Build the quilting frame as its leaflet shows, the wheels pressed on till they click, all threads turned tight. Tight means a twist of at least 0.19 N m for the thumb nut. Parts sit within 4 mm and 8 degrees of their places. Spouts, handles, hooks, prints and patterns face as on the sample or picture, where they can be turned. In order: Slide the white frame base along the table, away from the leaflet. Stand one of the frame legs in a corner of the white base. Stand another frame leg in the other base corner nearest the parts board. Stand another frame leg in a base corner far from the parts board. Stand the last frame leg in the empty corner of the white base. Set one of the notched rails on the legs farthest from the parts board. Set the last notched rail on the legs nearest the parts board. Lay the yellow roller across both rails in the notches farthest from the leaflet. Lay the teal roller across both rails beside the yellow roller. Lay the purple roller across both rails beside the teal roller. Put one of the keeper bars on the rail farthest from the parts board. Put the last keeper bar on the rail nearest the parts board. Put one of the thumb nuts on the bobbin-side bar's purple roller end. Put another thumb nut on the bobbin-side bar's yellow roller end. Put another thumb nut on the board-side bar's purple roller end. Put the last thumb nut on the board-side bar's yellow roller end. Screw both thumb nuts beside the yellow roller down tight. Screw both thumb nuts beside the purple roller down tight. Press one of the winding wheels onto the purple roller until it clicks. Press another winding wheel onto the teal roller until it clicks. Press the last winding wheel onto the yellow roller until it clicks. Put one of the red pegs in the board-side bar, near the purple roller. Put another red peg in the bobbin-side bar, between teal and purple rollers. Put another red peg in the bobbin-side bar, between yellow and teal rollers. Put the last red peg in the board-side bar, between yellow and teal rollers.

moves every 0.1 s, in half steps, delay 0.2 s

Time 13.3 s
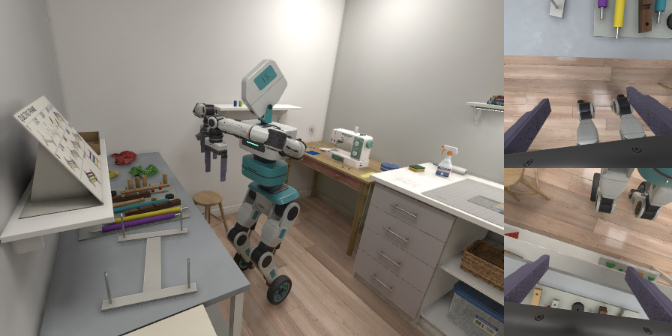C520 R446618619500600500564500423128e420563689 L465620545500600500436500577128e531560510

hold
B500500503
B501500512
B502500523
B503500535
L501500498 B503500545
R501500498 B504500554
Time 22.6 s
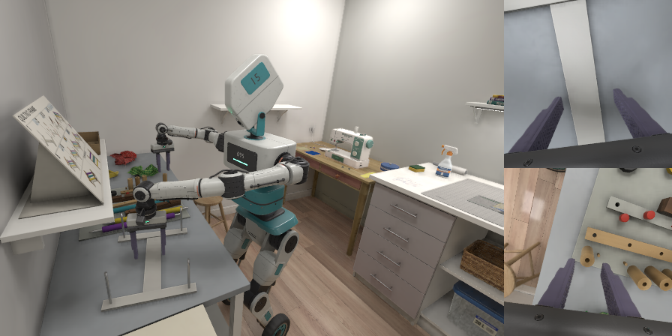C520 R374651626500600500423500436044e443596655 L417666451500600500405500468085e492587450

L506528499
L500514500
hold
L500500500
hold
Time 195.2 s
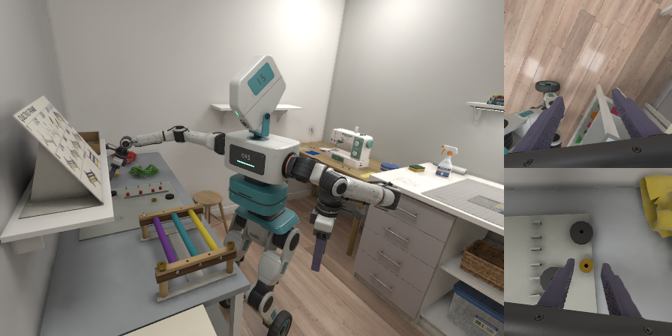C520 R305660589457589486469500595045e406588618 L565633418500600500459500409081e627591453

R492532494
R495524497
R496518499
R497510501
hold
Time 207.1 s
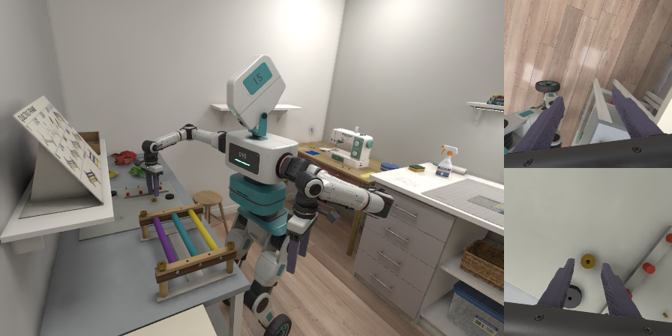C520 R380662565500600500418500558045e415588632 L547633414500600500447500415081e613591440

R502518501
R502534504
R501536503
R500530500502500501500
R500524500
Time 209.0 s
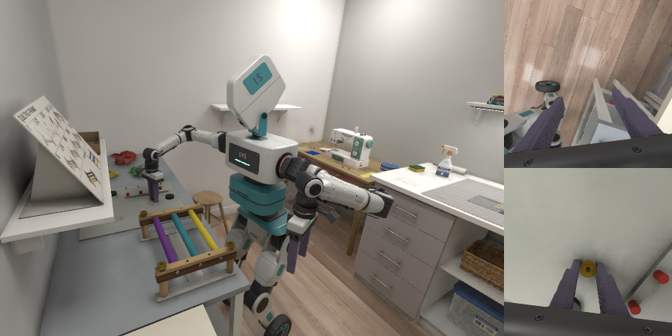C520 R380671566500600500418500558027e414589631 L547633414500600500447500415081e613591440

R505474496500498500500 L479496510500496500465
R517446490501498498500 L456494523500492500500
R537434477504498498500 L436490534497488501500
R561434464506498499500 L424490541497484501500
R573436455506496499500 L418490543499480502500
R577442453 L415492544501478503500
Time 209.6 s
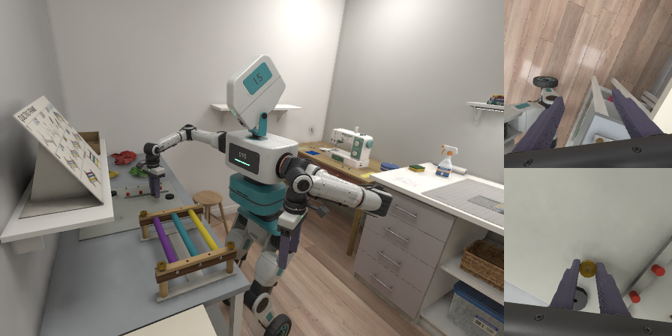C520 R384662563500600501418500557027e414588631 L539632418500600499452499413076e608587436

R578448452502496497500 L415494544502480501500
R581452451e474476456 L415496544502480501500e423450467
R583456448501496498500 L415502544501478503500
R583458448 L418506543501478503500
R586464447499496497500 L423512540502482501500
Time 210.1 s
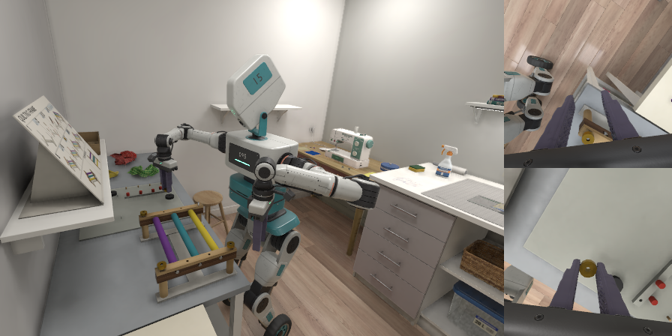C520 R405646550501600505416498554027e408585622 L515630430501600499469499405046e589574425

R587468446 L430518532502484501500
R588472444497498498500 L447522525502486501500
R588478444496496499500e483468414 L466524515502490501500
R587488446496496499500 L484516506
R579498447496498499500 L496504502501500503500
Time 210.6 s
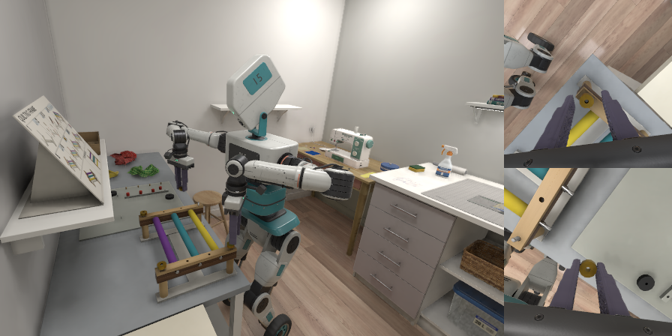C520 R429637535500600504414498551027e401578602 L496634440501600499486499401046e568567420

R562508455496498499500
R541514467496498499500
R520510482497500498500
hold
hold
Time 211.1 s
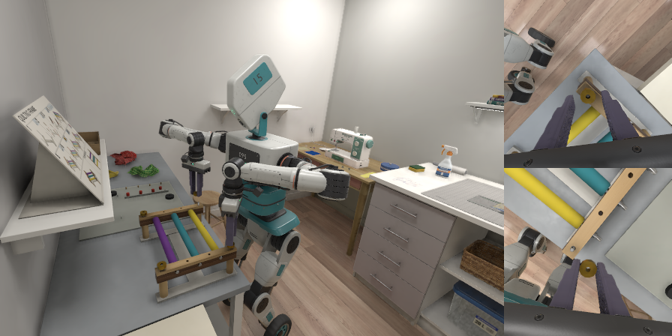C520 R447637523499600501413499549027e399573579 L494636441500600500487500401046e566567420

R500500500
R502500497
R506502484
R512506472
R514506468
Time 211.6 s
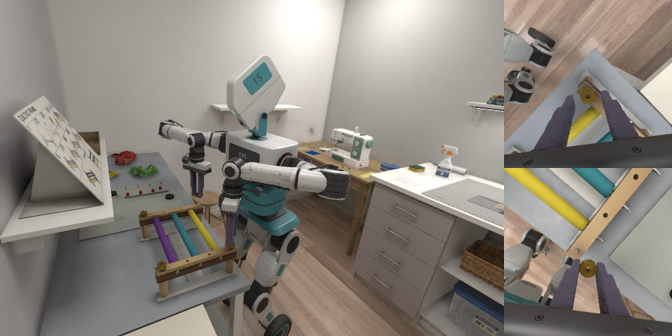C520 R448637522500600500413500549027e399573578 L494636441500600500487500401046e566567420

R511506473
R506508484
R501512496497500501500
R500514500
R502514501
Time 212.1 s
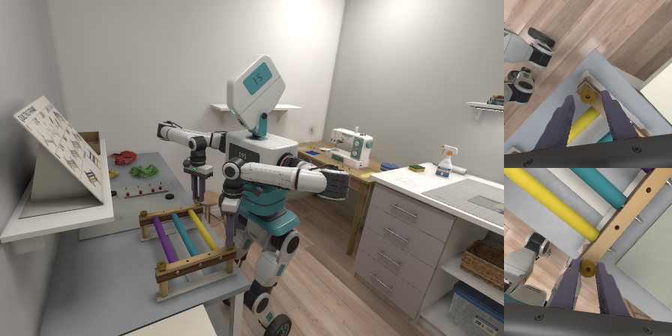C520 R451639515500600501413500549027e400574570 L494636441500600500487500401046e566567420

R500508500
hold
hold
R500506500
R500512500
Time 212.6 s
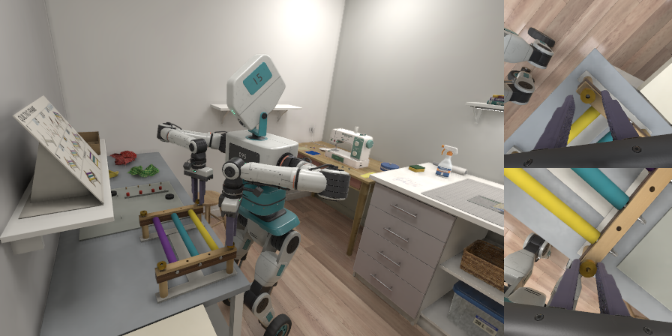C520 R451641515500600500413500549027e400575570 L494636441500600500487500401046e566567420

hold
hold
R498502499500500500518
hold
hold
hold
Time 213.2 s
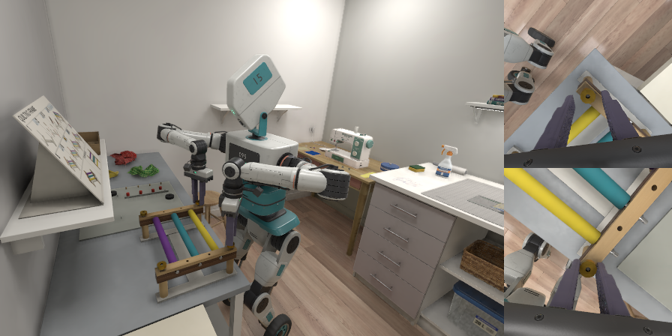C520 R451643515500600500413500549027e400576570 L494636441500600500487500401046e566567420

R500500500
hold
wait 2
R500500500500486500500 L498510499500486500500
R500500500500468500500 L498522499500472500500
R500500500500440500500e500500500 L500532500500468500500e498502499
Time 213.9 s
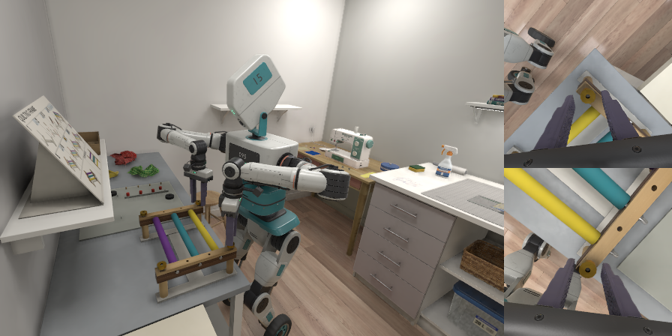C520 R451643515500600500413500549045e400576570 L494636441500600500487500401046e566567420

R500500500500414500500 L502532501500464500500
R502500501500404500500 L500520500500444500500
R500500500500402500500 L500508500500424500500
R500500500500400500500 L500500500500414500500
R500500500500400500500 L500498500499410502500e501492503
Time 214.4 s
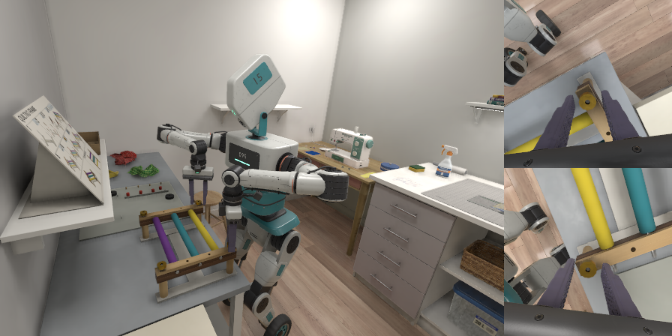C520 R451643515500600500401500489045e399577570 L494643441500600500524500403046e565568420

R500500500500400500500 L500500500499410502500
R500500500500400500500e501502498 L499500502500410500500
R500500500502400501500 L500500500500410500500e498488503
R500500500500400500500 L500500500500418500500
R500500500500400500500 L500500500500450500500
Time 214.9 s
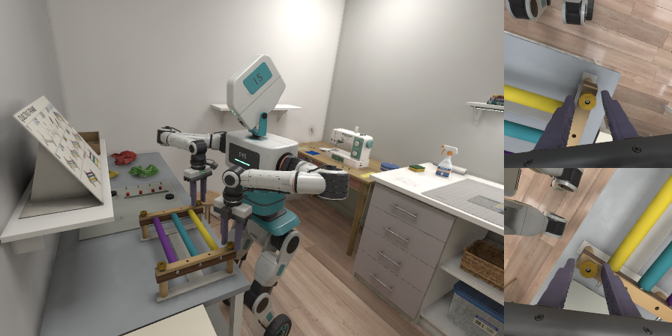C520 R451643515500600500451500413045e399580570 L494643441500600500588500453046e566567420

R500500500500400500500 L500500500500482500500
R501500498500400500500
R500500500500400500500
R499500502502400501500
R500500500502408501500e499500497
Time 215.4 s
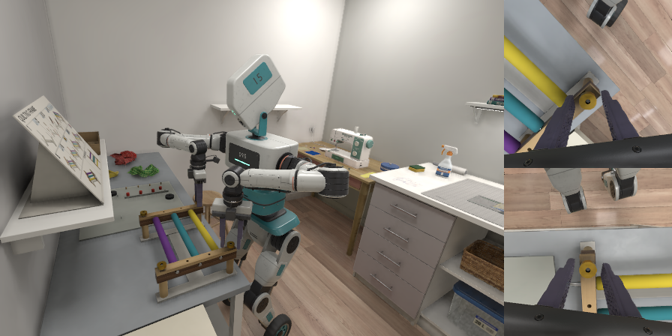C520 R451643515500600500542500409045e399583569 L494643441500600500600500491046e566566420

R501500498500442500500
hold
hold
hold
R500500500500500500473 L500500500500500500473
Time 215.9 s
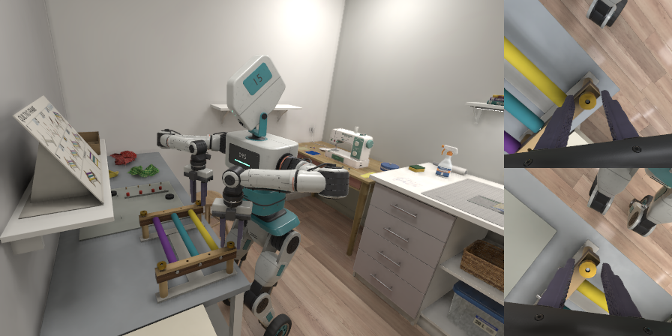C520 R451643515500600500588500453045e399584569 L494643441500600500600500491046e566566420

hold
hold
hold
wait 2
R500500500500502500500 L500500500500502500500
R500500500500512500500 L500500500500512500490
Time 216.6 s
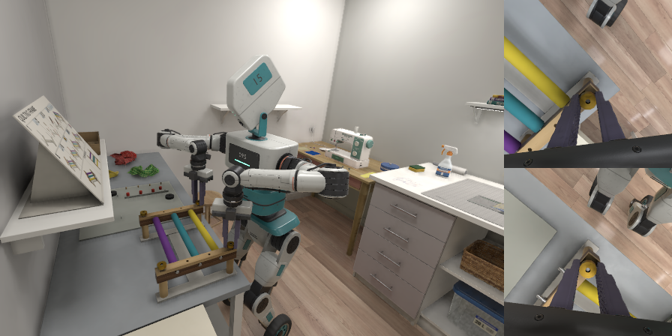C520 R451643515500600500588500452027e399584569 L494643441500600500600500491026e566566420

R500500500500528500500 L500500500500528500500
R500500500500562500500 L500500500500562500500e498500499
R500500500500594500500 L500500500500592500500
R500500500500606500500 L500500500500606500500
R500500500500610500500 L500502500500610500500
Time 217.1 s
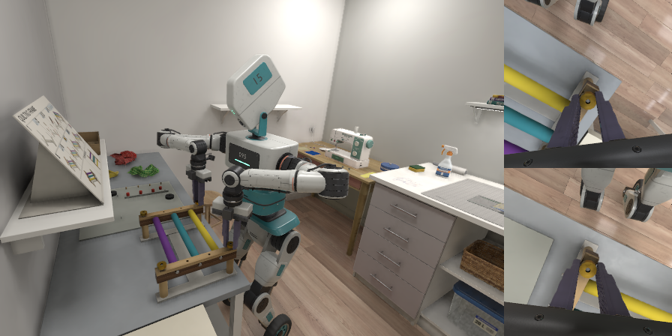C520 R451643515500600500566500425027e399583569 L494643441500600500591500458025e566566420

R500500500500610500500 L500502500500610500500e500504500
R500500500500610500500 L501502498500610500500
R500500500500610500500e501486503 L501502498500610500500
R500500500500610500500 L501502498500610500500
R499500502500610500500 L501502498500610500500
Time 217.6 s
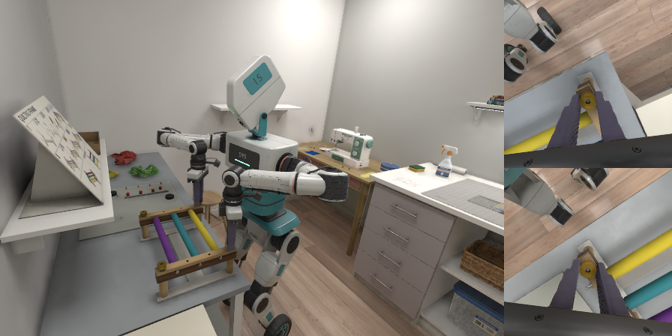C520 R451643515500600500469500405027e399581569 L494643441500600500509500400025e566568420

R499500502500612500500 L501502498498610499500e498504499
R499500502500612500500 L501502498498610499500
R499500502500610500500e503482502 L501502498500612500500
R502502501500610500500 L501502498500612500500
R502502501500610500500 L501502498498610499500e498504499
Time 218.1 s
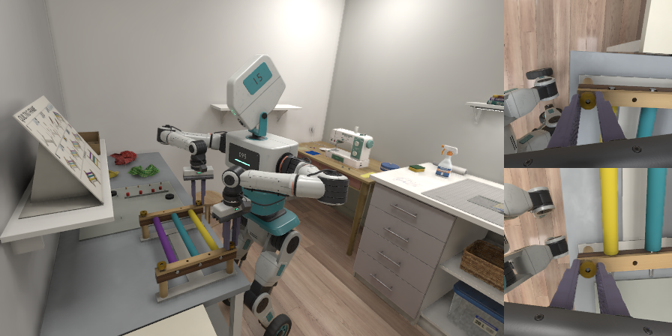C520 R451643515500600500402500480027e399578570 L494643441500600500419500442025e565571419

R502502501500610500500 L501502498500610500500
R502502501500610500500 L499502497500610500500
R502502501500610500500 L499502497498610499500e499506497
R502502501500610500500 L499502497500610500500
R502502501500610500500 L499502497500610500500e500500500
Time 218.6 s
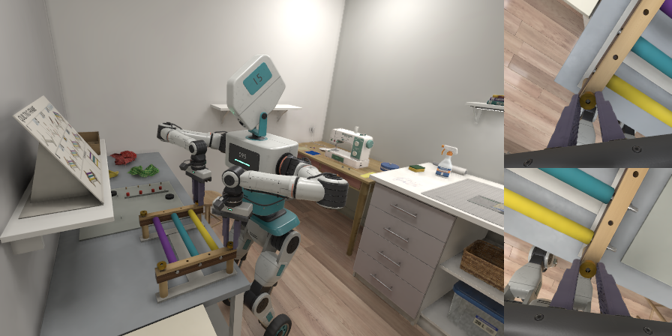C520 R451643515500600500433500575027e400575570 L494643441500600500409500542025e566573419

R502502501500610500500 L499502497500610500500
R502502501500610500500e503480502 L499502497500610500500
R502502501500602500500 L498502499500604500500
R502502501500564500500 L498502499500564500500
L498502499500522500500
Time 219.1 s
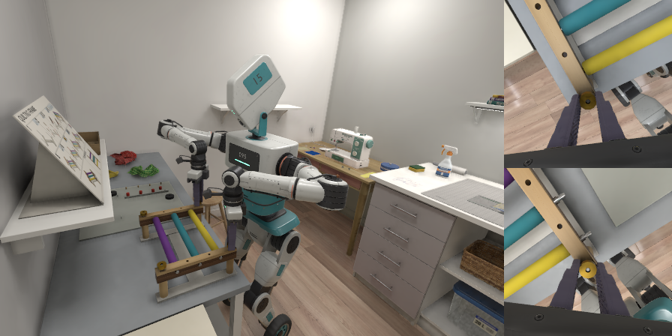C520 R451643515500600500531500595027e400571571 L494643441500600500490500599025e565574418

hold
hold
R502502501500500500517 L498502499499500502519
hold
hold
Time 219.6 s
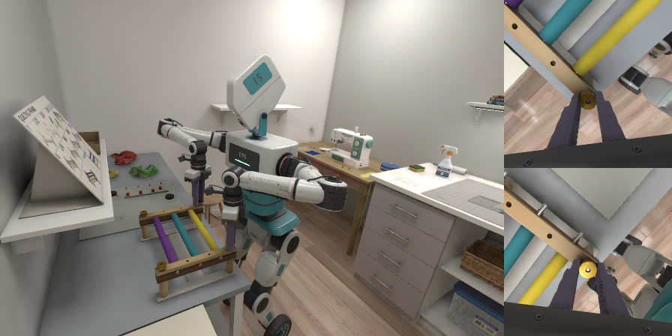C520 R451643515500600500548500588027e401570571 L494643441500600500509500600025e565575418

L500500500
R500500500500498500500
hold
R498500499500498500500 L500500500500498500500
R500500500500488500500 L500500500500488500500
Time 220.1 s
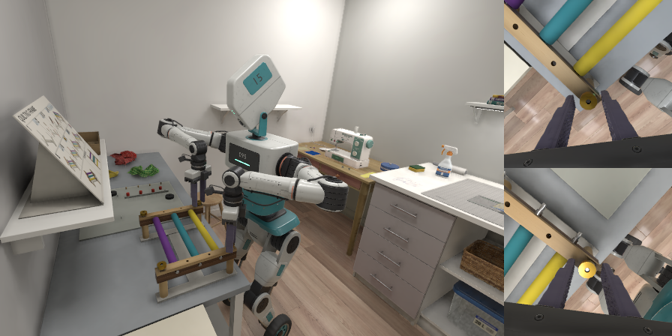C520 R451643515500600500548500588044e401570571 L494643441500600500509500600044e566575418

R500500500500472500500 L500500500500472500500
R500500500500440500500 L500500500500440500500
R500500500500410500500 L500500500500410500500e499490502
R500500500500396500500 L499500502500396500500
R500500500500394500500 L499500502500394500500
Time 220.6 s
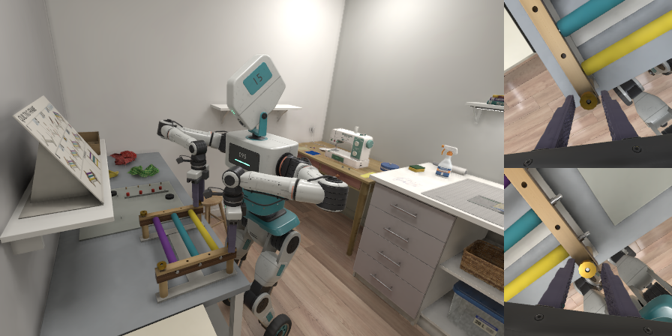C520 R451643515500600500516500599044e400571571 L494643441500600500475500597044e566575418

R500500500500394500500 L500500500500394500500
R500500500500394500500e498508499 L501500498500394500500e503490502
R500500500500394500500 L500500500500394500500
R500500500500394500500 L500500500500394500500
R500502500500394500500 L500500500500394500500
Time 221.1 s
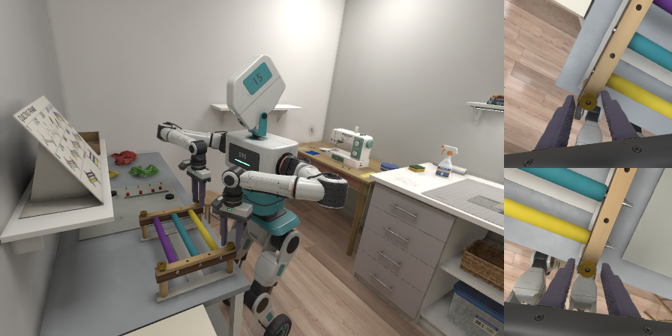C520 R451643515500600500425500566044e400575570 L494643441500600500405500531044e565573419

R500500500500394500500 L500500500500394500500e502492501
R500500500500394500500 L500500500499394502500
R500500500500394500500e500504500 L500500500499394502500
R500500500500394500500 L500500500500394500500e499492502
R500500500501394498500 L500500500500394500500
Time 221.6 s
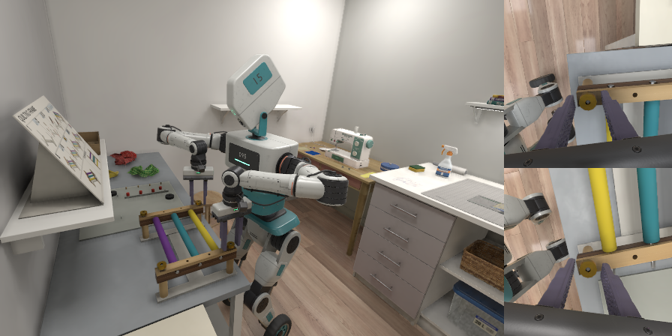C520 R451643515500600500404500472044e399578570 L494643441500600499423500436044e565571419

R500500500501394498500 L500500500500394500500e499492502
R500502500500394500500 L500502500500394500500
R500500500500394500500 L500500500499394502500e503492502
R500500500500394500500 L500500500499394502500
R500500500500394500500 L500498500500394500500e501490503
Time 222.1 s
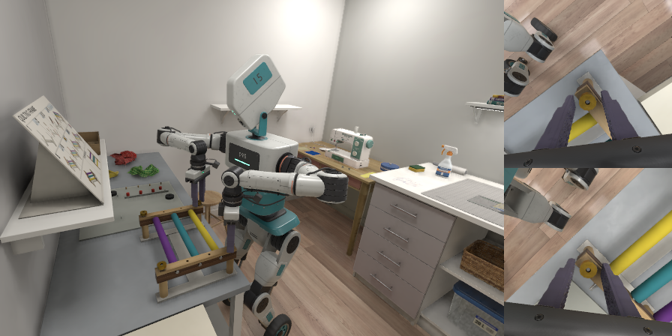C520 R451643515500600500473500404044e399580569 L494643441501600500513500401044e565569419

R500500500500392500500 L500500500500394500500
R500500500500394500500e501502498 L500500500500394500500
R500500500500394500500 L500500500500394500500e501488503
R500500500500394500500 L500500500500394500500
R500500500500394500500 L500500500500394500500
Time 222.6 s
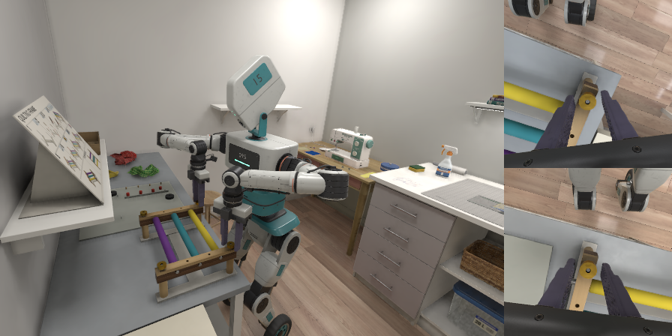C520 R451643515500600500567500426044e399583569 L494643441500600500591500458044e566568420

R500500500500394500500 L500502500500394500500
R501500498500394500500 L500500500500392500500e499484504
R500502500500394500500 L500500500500394500500
R499500502500400500500 L500498500500402500500
R500500500500438500500 L500500500500438500500
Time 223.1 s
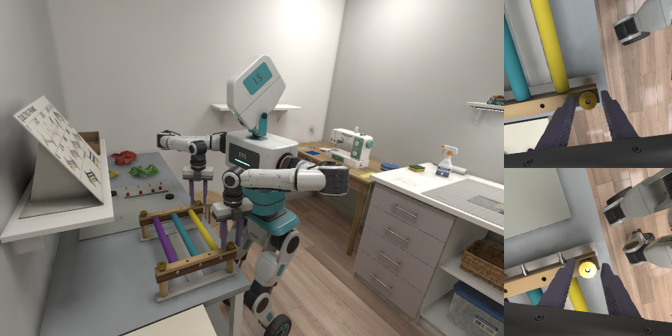C520 R451643515500600500599500517044e399585569 L494643441500600500583500555044e566564421

hold
hold
hold
R500500500500500500474 L500500500501500498474
hold
hold
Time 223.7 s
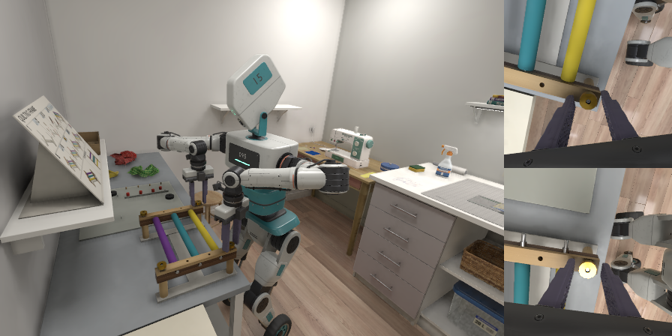C520 R451643515500600500585499552044e399587568 L494643441500600500558500582044e565563421

hold
hold
hold
hold
hold
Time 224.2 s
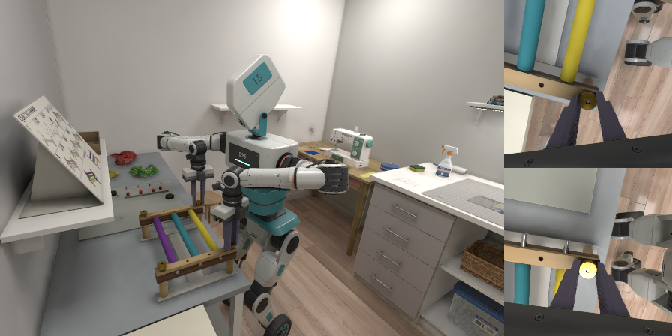C520 R451643515500600500585500552026e399587568 L494643441501600501558499582027e565563421

R500500500500506500500 L500500500499506502500
R500500500500516500500 L500500500499518502500
R500500500500542500500 L500500500499542502500
R500500500500578500500 L498500499500576500500
R500500500500600500500e501486503 L500500500500598500500e499508497
R500500500500606500500 L500500500499606502500
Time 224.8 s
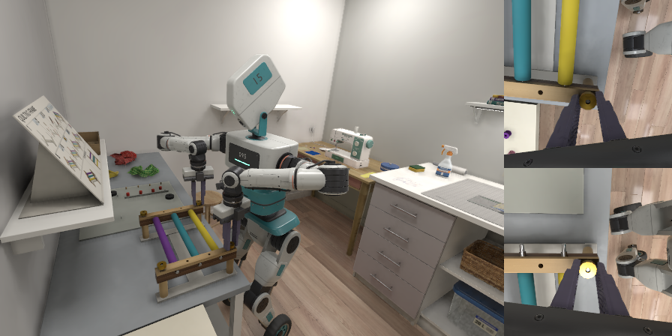C520 R451643515500600500595500530026e399587568 L494643441501600500576499566027e565564421

R500500500500606500500 L500500500500608500500
R500500500500606500500 L500500500500606500500e501506498
R500500500500606500500 L500500500500606500500
R500500500500606500500 L500500500500606500500
R500500500500606500500e500486500 L500500500502606501500e506506499
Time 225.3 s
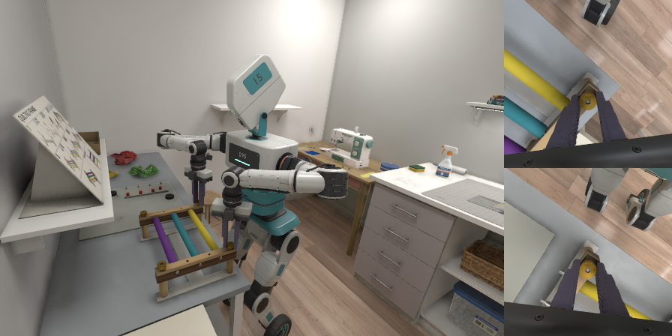C520 R451643515500600500577500436026e399584569 L494643441501600500596499472027e565566420

R500500500500606500500 L500500500502606501500
R500500500500606500500 L500500500502606501500
R500500500502606501500 L500500500500606500500
R499500502500606500500 L501500498501606498500e501504498
R499500502500606500500 L501500498501606498500
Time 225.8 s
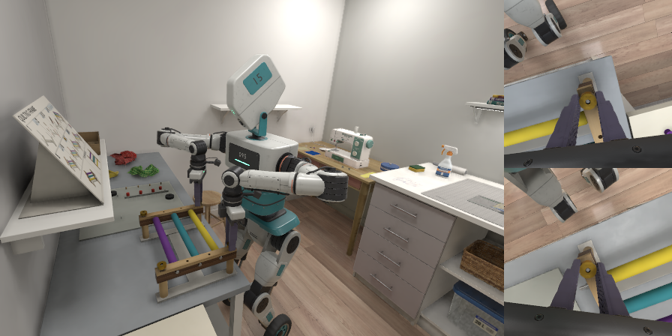C520 R451643515500600500487500401026e399582569 L494643441500600499527499404027e565569420

R499500502502606501500e500486500 L501500498501608498500
R499500502500608500490 L501500498501608498500
R499500502500608500500 L501500498501606498500
R499500502503606499500e503486499 L501500498501606498500e500504500
R499500502501606498500 L501500498501606498500
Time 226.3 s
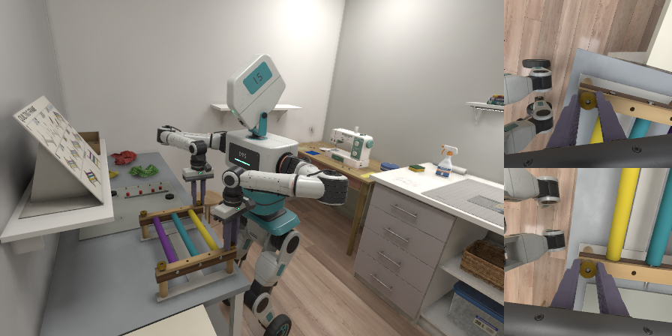C520 R451643515500600500409500459026e399579570 L494643441500600500433499426027e565571419

R501500503500606500500 L501500498501606498500
R502500501500606500500 L501500498501606498500e498504499
R502500501501606498500 L501500498499606497500
R502500501501606498500 L499500497499606497500
R502500501500606500500e502484504 L499500497499606497500e495502497
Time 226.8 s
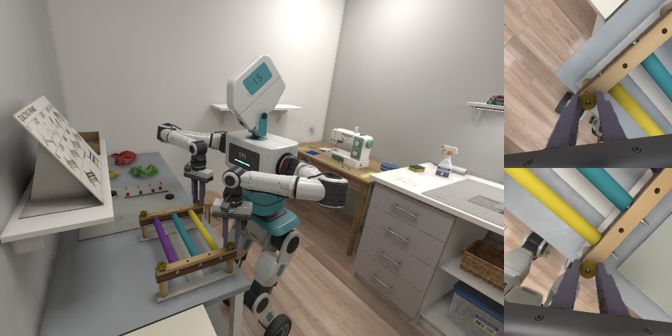C520 R451644515500600500416500555026e400576570 L494643441500600500402499517027e566572419

R502500501500606500500 L499500497498606499500
R502500501500606500500 L499500497498606499500
R502500501500606500500 L499500497498606499500e496502499
R502500501500606500500 L499500497498606499500
R502500501500582500500 L498500499498582499500
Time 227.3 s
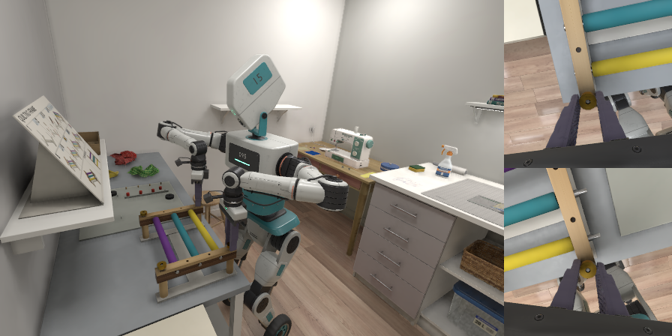C520 R451644515500600500502500600026e400573570 L494643441500600501462499592027e566574418

R502500501500540500500 L498500499498540499500
hold
hold
R500500500500498500518 L498500499498500499517
hold
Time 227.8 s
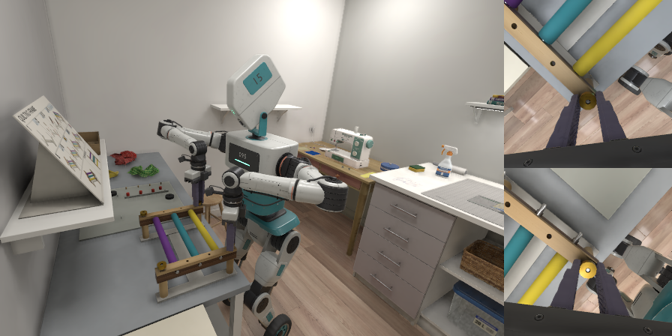C520 R451644515500600500548500588026e400571570 L494643441500600501509499600027e566575418

hold
hold
R500500500
hold
L502500501500498500500
R500500500500490500500 L500500500500488500500
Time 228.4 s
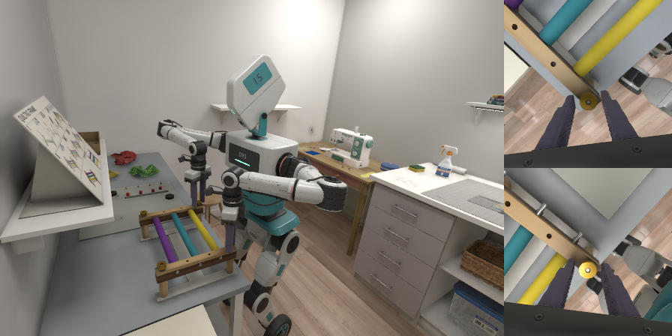C520 R451644515500600501548500588044e400571570 L494643441501600500509500600044e565575418

R500500500500472500500 L500500500500472500500
R500500500500440500500e499502502 L500500500500440500500e504490501
R500500500500410500500 L500500500499410502500
R500500500500396500500 L500500500499396502500
R500500500500394500500 L500500500500394500500
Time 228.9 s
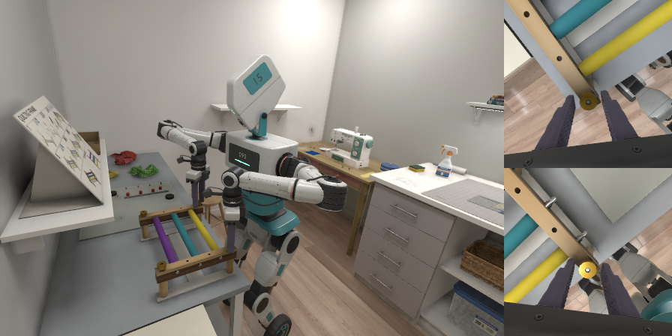C520 R451644515500600500525500597044e400572570 L494644441501600500484500599044e565574418

R500500500500394500500 L500500500500394500500e499490502
R500500500500394500500 L500500500500394500500
R500500500500394500500e499504502 L500500500500394500500
R500500500500394500500 L500500500500394500500
R500500500500394500500 L500500500500394500500
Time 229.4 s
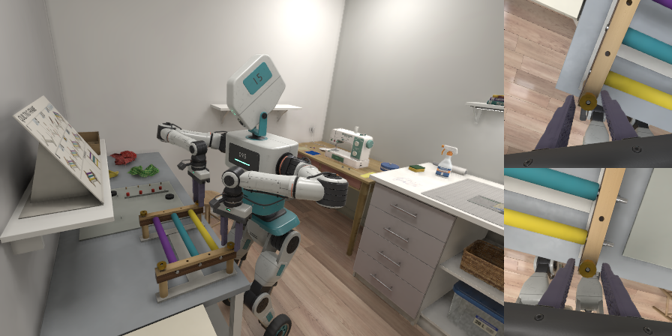C520 R451644515500600500432500573044e400575570 L494643441500600499409500540044e565572419

R500500500501394498500 L500500500500394500500e504490501
R500500500501394498500 L500500500500394500500
R500500500500394500500 L500500500499394502500
R500500500500394500500 L500500500499394502500e503492502
R500500500500394500500 L500500500500394500500
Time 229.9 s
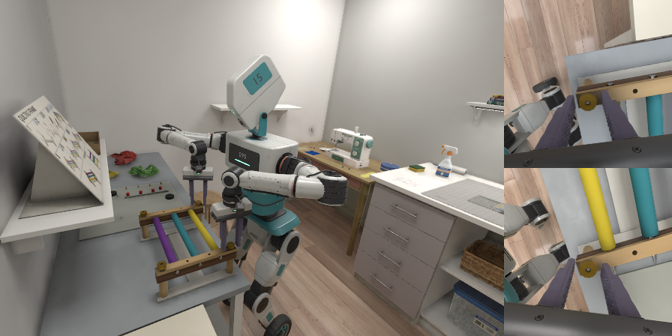C520 R451644515500600501402500482044e399578570 L494643441501600500417501444044e565571419

R500500500500394500500e499504502 L500500500500394500500
R500500500500394500500 L500500500500394500500e502492501
R500500500500394500500 L500498500500394500500
R500500500500394500500 L500500500500394500500
R500502500500394500500 L500502500500394500500e501492503
